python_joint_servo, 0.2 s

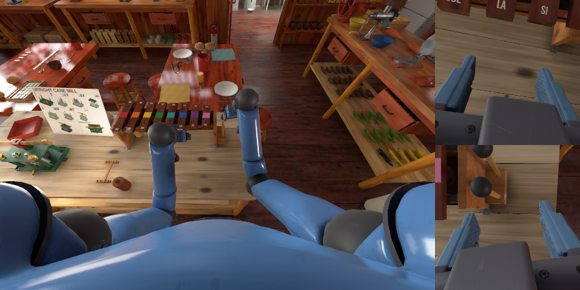R joints -16 27 114 -3 -112 4, 597 -77 1082, 48 9 -87, 18 -98 0, 75. L joints -8 7 138 -4 -112 5, 495 175 1056, 55 -1 -83, 0 -100 1, 75. Torso joints 692. Base. Head 0 57. Camera 100 0 1604, 54 0 -84, 0 -100 0
right.servo_j([-0.283, 0.477, 1.993, -0.055, -1.957, 0.063])
right.gripper.move(0.075)
left.servo_j([-0.133, 0.129, 2.410, -0.072, -1.956, 0.083])
left.gripper.move(0.075)
torso.move(0.692)
base.move(0.000, 0.000, 0.000)
head.move(0.001, 1.002)

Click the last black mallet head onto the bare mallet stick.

right.servo_j([-0.238, 0.362, 2.147, -0.056, -1.965, 0.067])
left.servo_j([-0.133, 0.129, 2.409, -0.072, -1.955, 0.083])
